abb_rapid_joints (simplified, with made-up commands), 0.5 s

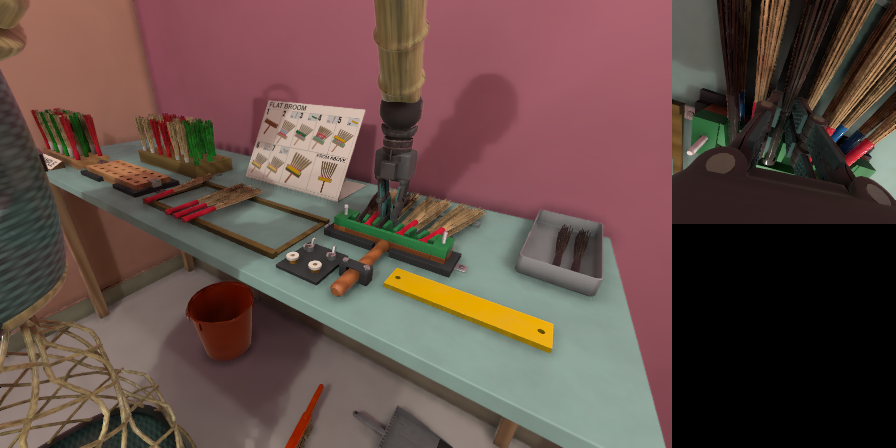R joints 134 26 13 101 -43 -41 11, 753 -317 52, 0 0 -100, 25 -97 0, 16. Torso joints 619. Base. Camera 175 -690 355, 65 62 -45, 70 -72 2
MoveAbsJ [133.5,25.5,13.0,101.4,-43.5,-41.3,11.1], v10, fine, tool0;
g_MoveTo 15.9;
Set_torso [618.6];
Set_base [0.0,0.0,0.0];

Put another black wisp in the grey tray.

MoveAbsJ [133.8,25.5,13.1,101.4,-43.3,-41.7,11.0], v10, fine, tool0;
g_MoveTo 12.9;
